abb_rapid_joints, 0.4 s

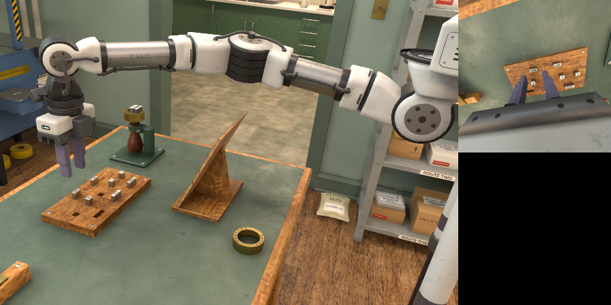R joints -11 99 -99 48 -76 90 45, 800 389 87, -1 0 -100, 23 -97 0, 31. Torso joints 674. Base. Camera 169 831 497, 46 -77 -44, -83 -55 8
MoveAbsJ [-10.9,99.3,-99.4,48.0,-76.3,89.9,44.5], vmax, fine, tool0;
g_MoveTo 31.0;
Set_torso [674.1];
Set_base [0.0,0.0,0.0];

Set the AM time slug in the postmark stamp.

MoveAbsJ [-11.4,96.8,-100.5,48.4,-77.6,87.0,45.2], vmax, fine, tool0;
Set_base [-0.1,0.1,0.0];
